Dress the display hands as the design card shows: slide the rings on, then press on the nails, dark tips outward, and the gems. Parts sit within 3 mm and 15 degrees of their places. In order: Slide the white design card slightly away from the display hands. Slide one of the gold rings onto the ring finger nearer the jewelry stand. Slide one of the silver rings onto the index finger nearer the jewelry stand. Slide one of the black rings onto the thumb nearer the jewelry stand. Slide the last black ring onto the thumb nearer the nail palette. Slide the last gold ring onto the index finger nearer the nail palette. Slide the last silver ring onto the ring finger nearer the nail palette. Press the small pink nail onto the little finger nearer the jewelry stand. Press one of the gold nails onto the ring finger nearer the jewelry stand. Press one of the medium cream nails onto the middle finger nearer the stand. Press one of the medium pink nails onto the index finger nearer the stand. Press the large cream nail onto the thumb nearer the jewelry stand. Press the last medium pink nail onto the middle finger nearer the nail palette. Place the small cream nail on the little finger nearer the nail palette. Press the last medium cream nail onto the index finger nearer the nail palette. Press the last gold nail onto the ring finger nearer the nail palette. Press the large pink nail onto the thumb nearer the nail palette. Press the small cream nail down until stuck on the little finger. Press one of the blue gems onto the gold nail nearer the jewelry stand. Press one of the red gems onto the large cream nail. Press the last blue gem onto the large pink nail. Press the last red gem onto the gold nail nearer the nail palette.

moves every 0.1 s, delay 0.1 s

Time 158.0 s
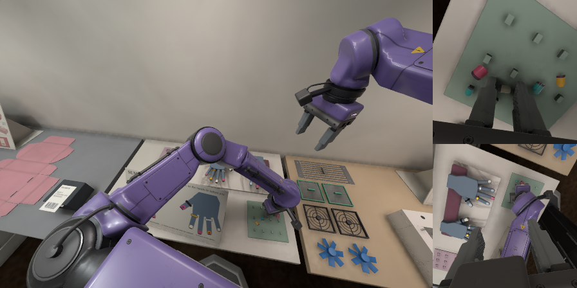C547 R565574323500600499537500407060e597527246 L559675305499600500403499477025e491572314

hold
hold
L500500500500500500486
hold
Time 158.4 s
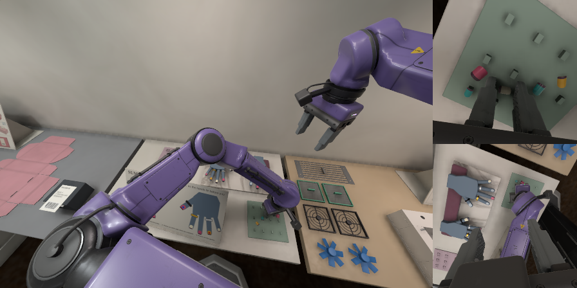C547 R565574323500600499537500407060e597527246 L559675304500600500403500477025e491572314

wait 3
L500500500500500500496
L500500500500500500505
hold
hold
L500492500
L500485500500501500500
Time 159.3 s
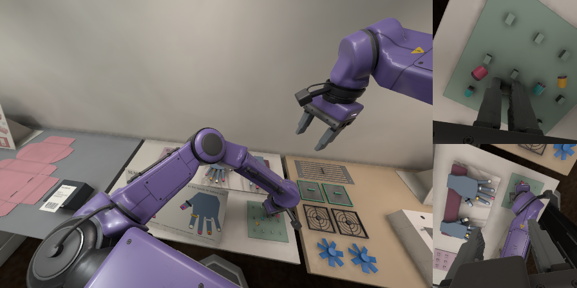C547 R565574323500600499537500407060e597527246 L559675305500600500403500477014e491572314

L500481500500505500500
L499482500500512501500
L498478503500524502500e491494506
L496472506500535502500e489493508
